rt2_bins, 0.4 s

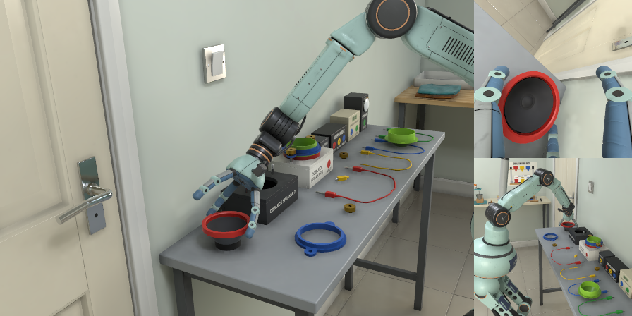R 353 597 87, -4 77 -64, 85 37 38, 142, tips 0 -82 147, 71 41 147, -69 40 147. Base. Camera -485 1140 566, 77 -55 -33, -60 -80 -5

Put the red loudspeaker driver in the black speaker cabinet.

0 128 128 128 128 128 128 13 128 134 129 128 128 128 135 124 128 128 128 128
